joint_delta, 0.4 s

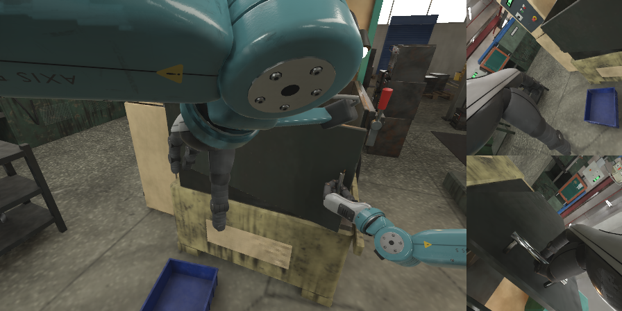R joints 96 84 -121 107 -56 -47 51, 576 -518 931, 73 -68 5, 68 73 0, 0, tips 16 42 123, 22 49 125, 5 45 123. L joints 144 -7 -90 91 -91 100 -78, 436 -84 1129, 14 10 -99, -98 -16 -15, 96, tips 15 12 123, 21 -106 124, 4 -106 125. Torso joints 220. Head -22 27. Camera 190 -35 1304, 83 -33 -45, -37 -93 0

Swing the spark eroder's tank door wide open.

R451489501684546366355500t503525488i497482491m500495498 L502501499501502497499500
